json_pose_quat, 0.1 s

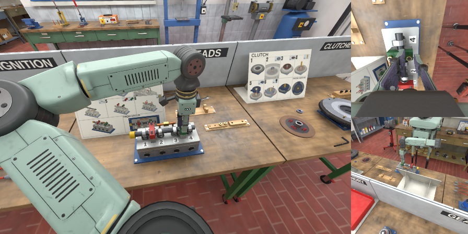R 578 -106 158, 1 0 -100, -100 6 -1, 22. Base. Head -10 44. Camera 237 -14 544, 71 -12 -69, -17 -98 0
{"arm": {"position": [0.578, -0.106, 0.158], "rotation": [0.003, -0.685, 0.728, -0.002], "gripper": 0.022}, "base": [0.000, 0.000, 0.000], "head": [-0.174, 0.768]}

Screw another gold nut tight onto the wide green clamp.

{"arm": {"position": [0.579, -0.106, 0.158], "rotation": [0.003, -0.678, 0.735, -0.002]}, "head": [-0.172, 0.767]}
